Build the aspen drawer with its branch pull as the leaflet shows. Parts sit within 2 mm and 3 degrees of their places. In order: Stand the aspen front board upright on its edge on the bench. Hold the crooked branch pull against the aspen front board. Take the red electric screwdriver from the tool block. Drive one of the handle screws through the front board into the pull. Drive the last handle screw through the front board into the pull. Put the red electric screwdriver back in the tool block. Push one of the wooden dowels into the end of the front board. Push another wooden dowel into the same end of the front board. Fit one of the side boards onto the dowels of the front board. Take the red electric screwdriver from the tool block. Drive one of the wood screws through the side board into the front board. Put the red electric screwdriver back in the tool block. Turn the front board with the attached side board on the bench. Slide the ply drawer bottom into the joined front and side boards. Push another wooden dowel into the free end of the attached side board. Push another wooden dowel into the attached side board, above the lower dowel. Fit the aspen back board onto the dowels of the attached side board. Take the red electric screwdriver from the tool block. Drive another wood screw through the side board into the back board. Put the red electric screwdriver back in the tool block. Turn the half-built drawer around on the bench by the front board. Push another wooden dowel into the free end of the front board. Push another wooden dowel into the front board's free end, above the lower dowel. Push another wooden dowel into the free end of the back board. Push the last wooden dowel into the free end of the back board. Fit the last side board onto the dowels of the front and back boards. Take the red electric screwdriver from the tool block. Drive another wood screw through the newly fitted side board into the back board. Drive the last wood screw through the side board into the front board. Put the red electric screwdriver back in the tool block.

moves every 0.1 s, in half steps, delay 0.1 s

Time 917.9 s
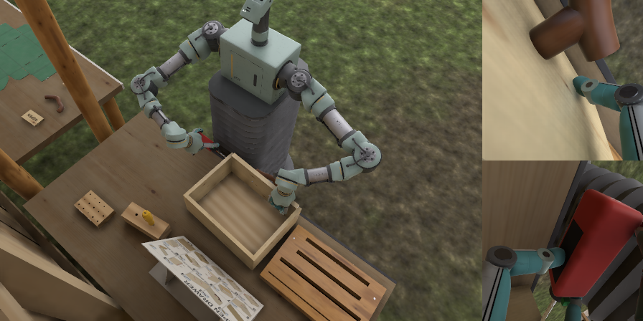C559 R457824470538584540564445554078t500496636i562541648m457546650e398766504 L540826397500600501569500573010t500520646i505491640m496491640e608749408

hold
R520494489
R521494488
hold
R520494489
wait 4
R521492491
hold
hold
R516494492
R513494494
R507494499
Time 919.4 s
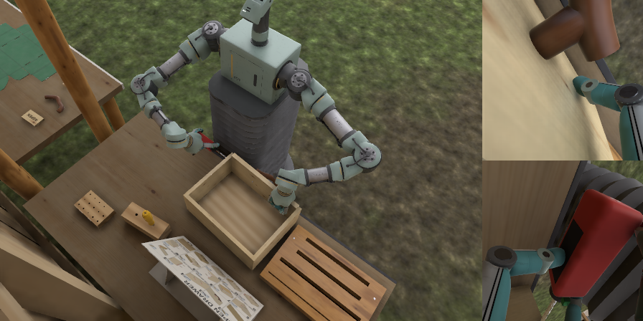C559 R457824470538584540564445554078t500496636i561541648m457546650e398766504 L540826397500600501569500573010t500520646i505491640m496491640e608749408

R501494504
R496494508 L500524503
R494494508 L501520504
L500512503
